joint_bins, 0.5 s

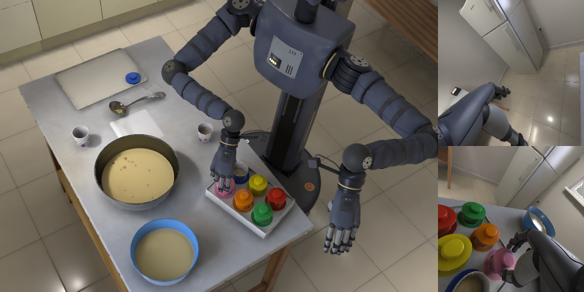R joints 61 13 -80 103 32 -78 58, 486 87 92, 0 0 -100, 88 47 0, 42, tips 15 18 124, 24 75 125, 6 75 126, -10 41 63, -22 40 56. L joints 107 76 -88 100 -113 86 -127, 539 472 336, 0 0 -100, -85 -52 0, 96, tips 15 12 123, 21 -106 124, 4 -106 125, -13 -107 122, -28 -104 102. Torso joints 655. Base. Camera 1254 585 1522, -48 -34 -80, -66 75 8

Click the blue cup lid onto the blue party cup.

134 135 137 143 137 114 129 110 128 128 128 128 128 128 128 128 128 128 128 129 128 128 129 128 128 128 128 128 128 128 255 128 128 128 128 128 128 128 128 128 128 128 128 128 128 128 128 128 128 128
